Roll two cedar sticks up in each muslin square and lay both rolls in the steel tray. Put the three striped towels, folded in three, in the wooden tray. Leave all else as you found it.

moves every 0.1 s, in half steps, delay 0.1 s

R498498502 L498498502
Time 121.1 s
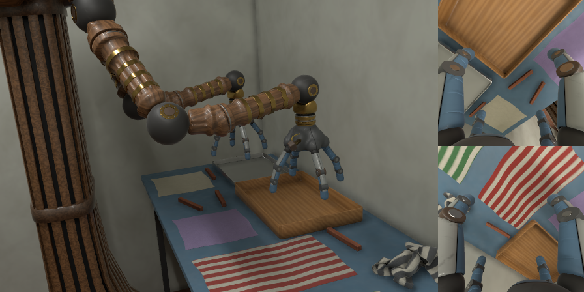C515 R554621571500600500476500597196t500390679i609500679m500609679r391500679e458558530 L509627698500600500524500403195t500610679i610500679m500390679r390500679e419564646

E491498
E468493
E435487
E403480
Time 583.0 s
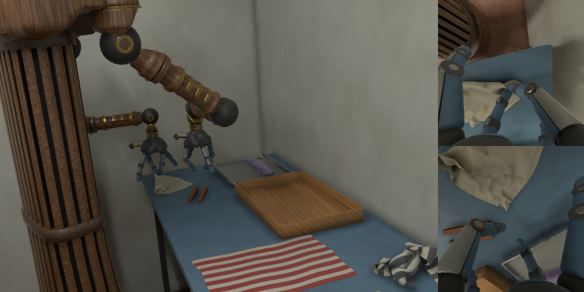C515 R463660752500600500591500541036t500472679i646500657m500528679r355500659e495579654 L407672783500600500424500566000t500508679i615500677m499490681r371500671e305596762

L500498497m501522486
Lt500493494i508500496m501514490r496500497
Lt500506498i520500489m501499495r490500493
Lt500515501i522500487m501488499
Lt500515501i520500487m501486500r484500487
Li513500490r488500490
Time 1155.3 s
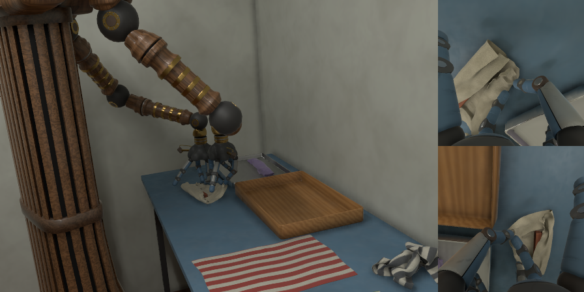C515 R491665709499600500407500536000t500495675i646500657m499514678r354500658e495574607 L467673746500600501456499590020t500520679i646500657m500481679r354500658e372572776

L500478503
L497480503
L496480505
L497480503
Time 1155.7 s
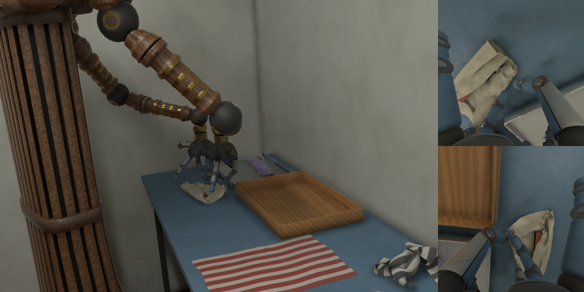C515 R491665709499600500407500536000t500495675i646500657m499514678r354500658e495574607 L467669746500600500456500590020t500520679i646500657m500481679r354500658e371570778

L497484503
L499488502
L499492502
hold
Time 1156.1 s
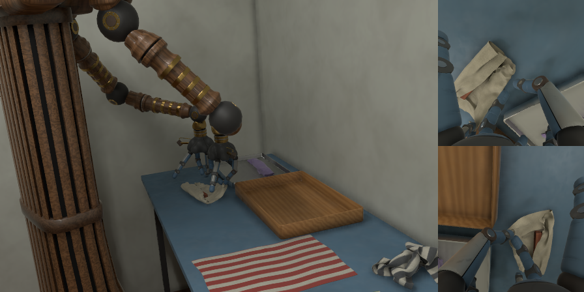C515 R491665709499600500407500536000t500495675i646500657m499514678r354500658e495574607 L467666747500600500456500590020t500520679i646500657m500481679r354500658e371569779

hold
hold
L496498499497500497500t500505500m500494500
L493500499493500497500t500509500m500490500
L489500501488500493500
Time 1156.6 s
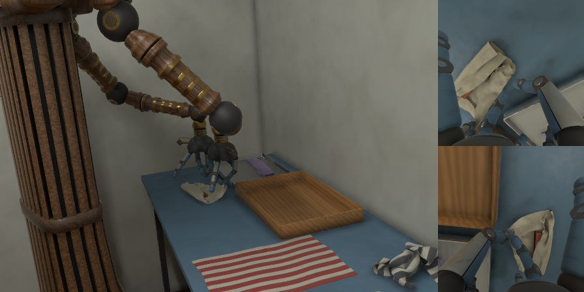C515 R491665709499600500407500536000t500495675i646500657m499514678r354500658e495574607 L467666747501600498456502590029t500525679i646500657m500476678r354500658e369570779

L488500503486500492500
L486500504483500492500
L486500504483500492500
L489500504483500492500
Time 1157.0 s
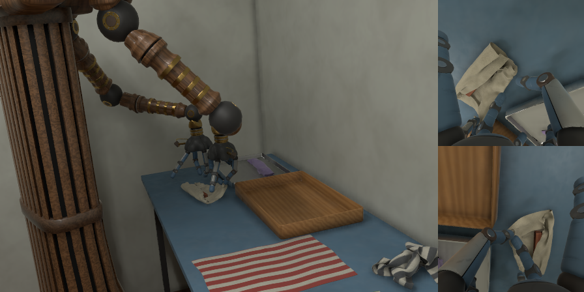C515 R491665709499600500407500536000t500495675i646500657m499514678r354500658e495574607 L465666748507599487457514589038t500529679i646500657m500471679r354500658e360572780

L488500503483500492500
L490500502488498493500
L494500501491498495500
L496498499
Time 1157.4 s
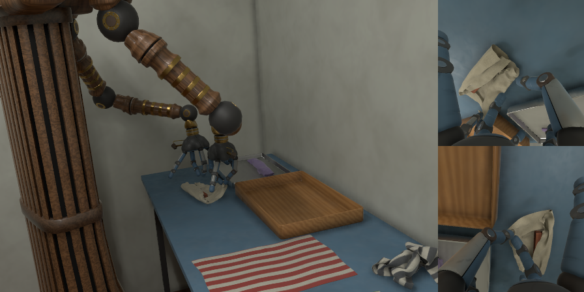C515 R491665709499600500407500536000t500495675i646500657m499514678r354500658e495574607 L463666748512597477457526587039t500529679i646500657m500471679r354500658e353574779

L497498500498500499500
hold
hold
L498500496506500502500
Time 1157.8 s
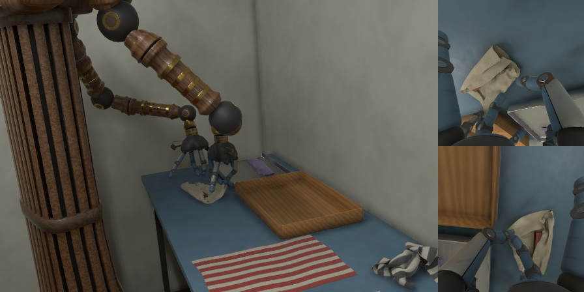C515 R491665709499600500407500536000t500495675i646500657m499514678r354500658e495574607 L463666748513596476458528586039t500529679i646500657m500471679r354500658e353574779

L495504493509500505500t500499500m500501500
L493508492515500507500e527492504
L492510491520498511500
L492510491520498511500
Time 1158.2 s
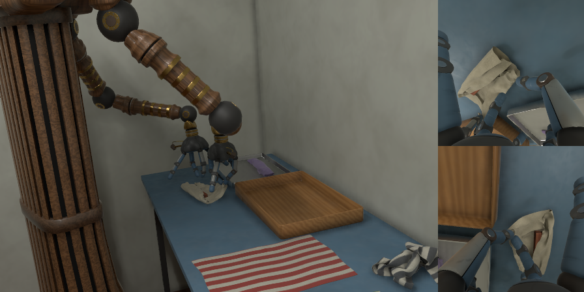C515 R491665709500600500407500536000t500495675i646500657m499514678r354500658e495574607 L462668748509598484456518588037t500528679i646500657m500471679r354500658e357572779

L492510491520500511500
L492512491518500509500
L493516492514498508500
L495516493
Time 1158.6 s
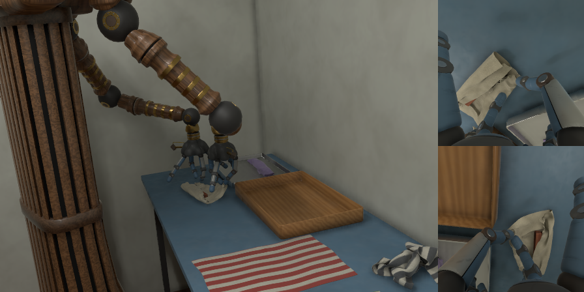C515 R491665709500600500407500536000t500495675i646500657m499514678r354500658e495574607 L460671746501600498455502589037t500528679i646500657m500472679r354500658e364573778

L495518496504500501500
L496520499
L497518497
L498512499
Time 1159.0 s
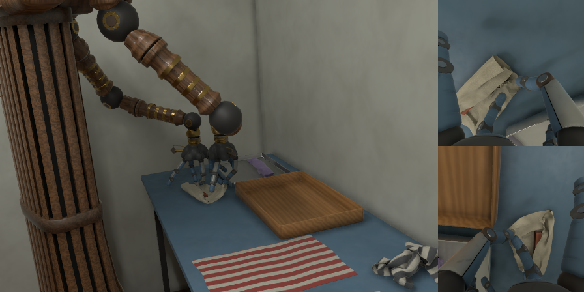C515 R491665709500600500407500536000t500495675i646500657m499514678r354500658e495574607 L459675746500600501454499589037t500528679i646500657m500472679r354500658e365574776

L498508499
L498504499
hold
Lr501499500
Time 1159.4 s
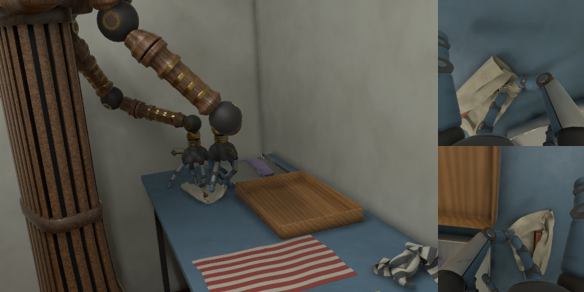C515 R491665709499600500407500536000t500495675i646500657m499514678r354500658e495574607 L460677746500600501454499589037t500528679i646500657m500472679r353500657e365574776

hold
Lt500497500m500502500
L500500497t500495500m500505500
L499500494t500495500
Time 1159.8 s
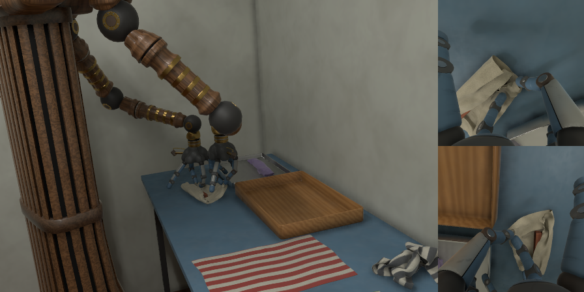C515 R491665709499600500407500536000t500495675i646500657m499514678r354500658e495574607 L460677746500600501454499589032t500525679i646500657m500473679r353500656e365574776

L499498494t500495500m500505500r501500501
L499498494t500495500m500505500
L502498494t500495500m500505500
L502498494t500495500m500505500
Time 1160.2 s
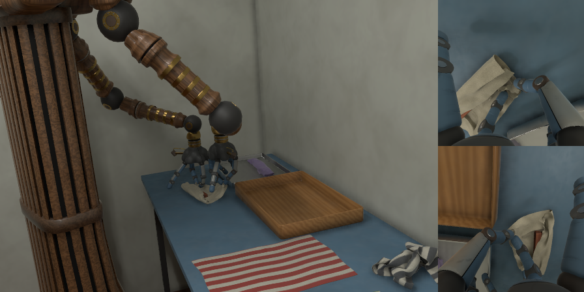C515 R491665709499600500407500536000t500495675i646500657m499514678r354500658e495574607 L460677745500600501454499589020t500519679i646500657m500479679r354500656e366575775

L499500494t500495500m500505500
L499500494t500495500m500505500
L501498496t500495500m500506500
L501498496t500494500m500506500
